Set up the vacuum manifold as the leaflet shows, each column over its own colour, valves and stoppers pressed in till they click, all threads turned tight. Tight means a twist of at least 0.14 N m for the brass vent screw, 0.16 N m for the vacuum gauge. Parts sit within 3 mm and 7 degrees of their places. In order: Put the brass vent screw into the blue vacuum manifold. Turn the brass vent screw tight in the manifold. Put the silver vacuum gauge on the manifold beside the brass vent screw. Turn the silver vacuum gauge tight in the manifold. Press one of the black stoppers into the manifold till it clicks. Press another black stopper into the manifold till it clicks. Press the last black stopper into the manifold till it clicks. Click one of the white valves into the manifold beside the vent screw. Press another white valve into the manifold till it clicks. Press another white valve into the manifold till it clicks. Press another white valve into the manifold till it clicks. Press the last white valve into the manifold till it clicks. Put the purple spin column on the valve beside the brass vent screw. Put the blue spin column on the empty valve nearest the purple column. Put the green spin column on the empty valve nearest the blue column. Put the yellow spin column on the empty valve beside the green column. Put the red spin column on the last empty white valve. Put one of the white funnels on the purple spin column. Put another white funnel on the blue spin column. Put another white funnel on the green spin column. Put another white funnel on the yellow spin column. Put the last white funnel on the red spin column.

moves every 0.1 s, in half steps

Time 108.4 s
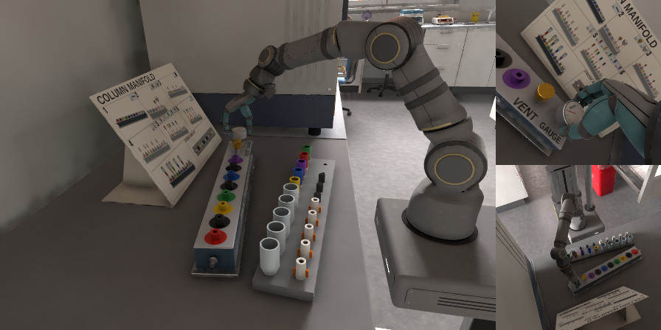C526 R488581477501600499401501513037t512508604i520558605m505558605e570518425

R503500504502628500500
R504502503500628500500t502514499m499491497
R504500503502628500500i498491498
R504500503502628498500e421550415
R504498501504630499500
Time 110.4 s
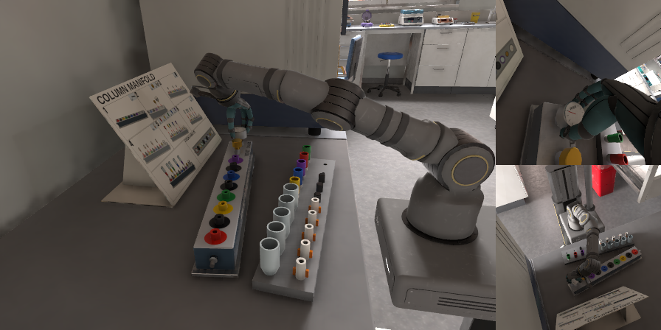C526 R490581478500600500564500577041t511506605i520560606m504559606e542545415

R498500502500426500500t500497500i500503500m500503500
R498498502500396498500t501495500i500512500m500513499
R498500500500380498500t501498500i500511500
R496502499500374498500t501501500m501508500
R496502499500372500500t501504500
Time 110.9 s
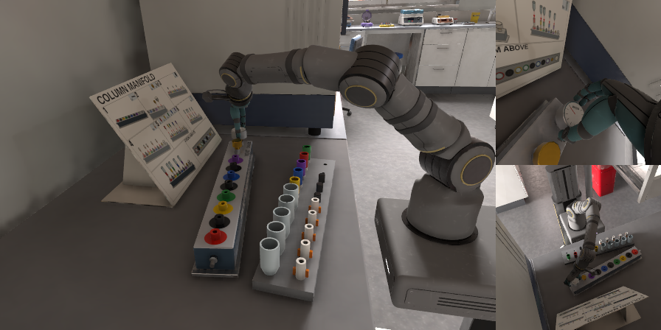C526 R489581478500600499497501600056t512503605i520571606m505572605e553527402

R494502499500372500500t501504500m501500500
R494500499500372502500
R494498497500372502500
R496494499502372502500
R496492499500372502500
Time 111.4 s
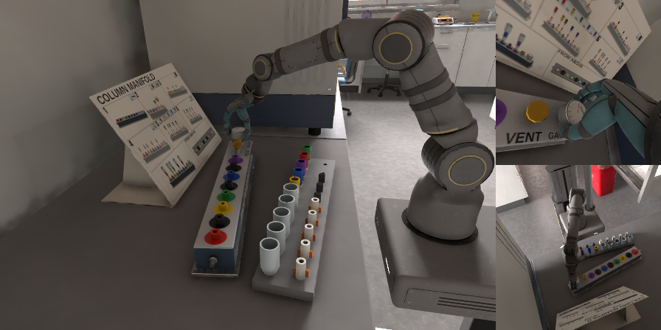C526 R489582477502600500416502555053t513507605i520572605m506571605e569516416

R496492499499370504500
R496496497497370504500
R499498496497370504500
R501498496496372501500
R500498498496374501500
